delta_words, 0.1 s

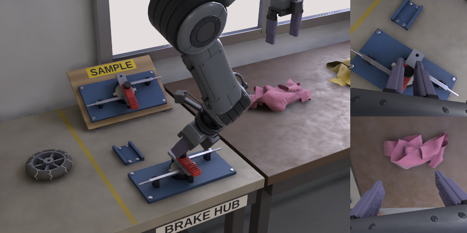R 321 522 1374, -1 100 0, 79 0 61, 94. L 16 678 1001, -46 81 37, 62 0 78, 21. Base. Camera 759, 0 50 86, 100 0 0

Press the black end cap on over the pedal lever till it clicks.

R right 1 L down 3 tipnear 1 close 21 B500500500
